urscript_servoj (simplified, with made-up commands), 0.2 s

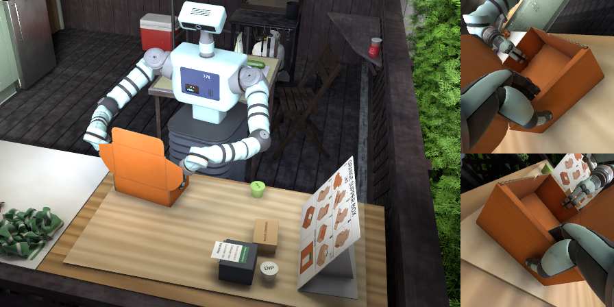R joints 53 34 -32 71 115 -96 -32, 536 -129 40, 0 4 -100, -1 100 4, 3, tips 15 31 102, 22 47 104, 4 47 103. L joints 60 38 -41 73 120 -90 -30, 538 110 72, 1 -3 -100, 1 100 -3, 24, tips 13 -21 104, 18 -57 105, 3 -57 104. Torso joints 304. Base. Camera 1875 839 1263, -77 -30 -56, -38 92 4
right: servoj([0.9268, 0.5870, -0.5658, 1.2334, 2.0120, -1.6808, -0.5627])
right: rq_move(244)
right: set_thumb([0.015, 0.031, 0.102])
right: set_index([0.022, 0.047, 0.104])
right: set_middle([0.004, 0.047, 0.103])
left: servoj([1.0395, 0.6576, -0.7243, 1.2779, 2.0931, -1.5747, -0.5232])
left: rq_move(180)
left: set_thumb([0.013, -0.021, 0.104])
left: set_index([0.018, -0.057, 0.105])
left: set_middle([0.003, -0.057, 0.104])
set_torso([0.304])
set_base([0.000, 0.000, 0.0000])

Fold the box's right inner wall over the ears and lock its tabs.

right: servoj([0.9242, 0.5846, -0.5668, 1.2293, 2.0116, -1.6819, -0.5692])
right: rq_move(255)
right: set_thumb([0.016, 0.054, 0.091])
right: set_index([0.017, 0.031, 0.095])
right: set_middle([0.004, 0.041, 0.100])
left: servoj([1.0880, 0.7133, -0.7293, 1.3872, 2.0943, -1.5582, -0.3460])
left: rq_move(172)
left: set_thumb([0.013, -0.020, 0.105])
left: set_index([0.018, -0.058, 0.105])
left: set_middle([0.004, -0.058, 0.105])
set_base([0.000, 0.000, -0.0001])
